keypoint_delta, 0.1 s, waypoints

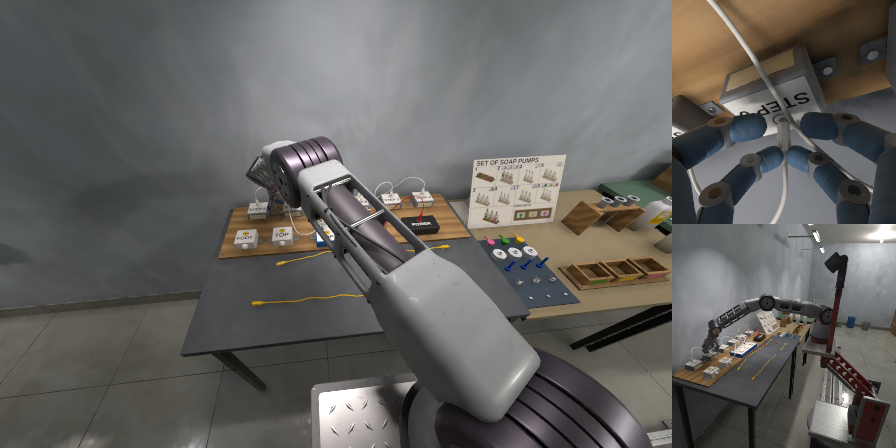R -202 606 758, 15 85 50, -96 0 30, 22, tips 18 -19 131, 18 19 130, -18 9 145, -18 -8 145. Base. Head -6 45. Camera 692, 0 70 71, 100 0 0

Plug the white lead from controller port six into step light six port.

R501517501494503499503502496t500500500i500500500m500486493r500515492 B500500500 E496499
